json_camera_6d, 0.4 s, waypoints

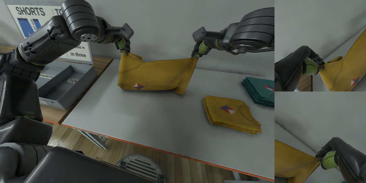R 265 -168 421, 5 33 94, 11 -94 32, 0, tips 15 42 122, 21 48 125, 6 48 126, -12 47 122, -27 49 110. L -49 -184 420, 15 34 93, -33 90 -28, 0, tips 15 -39 126, 22 -52 126, 6 -49 127, -12 -47 122, -27 -49 110. Base. Camera 459, 0 -68 -73
{"right": {"position": [0.265, -0.168, 0.421], "rotation": [-0.993, -0.084, 0.081, 0.106, -0.940, 0.323], "gripper": 0.000, "thumb": [0.015, 0.042, 0.122], "index": [0.021, 0.048, 0.125], "middle": [0.006, 0.048, 0.126], "ring": [-0.012, 0.047, 0.122], "little": [-0.027, 0.049, 0.110]}, "left": {"position": [-0.049, -0.184, 0.420], "rotation": [0.931, 0.264, -0.252, -0.331, 0.901, -0.280], "gripper": 0.000, "thumb": [0.015, -0.039, 0.126], "index": [0.022, -0.052, 0.126], "middle": [0.006, -0.049, 0.127], "ring": [-0.012, -0.047, 0.122], "little": [-0.027, -0.049, 0.110]}, "base": [0.000, 0.000, 0.000]}

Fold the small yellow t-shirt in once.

{"right": {"position": [0.268, -0.172, 0.418], "rotation": [-0.993, -0.085, 0.080, 0.106, -0.943, 0.316], "gripper": 0.000, "thumb": [0.020, 0.066, 0.109], "index": [0.019, 0.029, 0.116], "middle": [0.005, 0.038, 0.120], "ring": [-0.012, 0.048, 0.122], "little": [-0.028, 0.050, 0.110]}, "left": {"position": [-0.046, -0.186, 0.421], "rotation": [0.931, 0.266, -0.250, -0.331, 0.903, -0.273], "gripper": 0.000, "thumb": [0.020, -0.078, 0.106], "index": [0.019, -0.031, 0.117], "middle": [0.005, -0.038, 0.120], "ring": [-0.012, -0.048, 0.122], "little": [-0.027, -0.050, 0.110]}, "base": [0.000, 0.000, 0.000]}
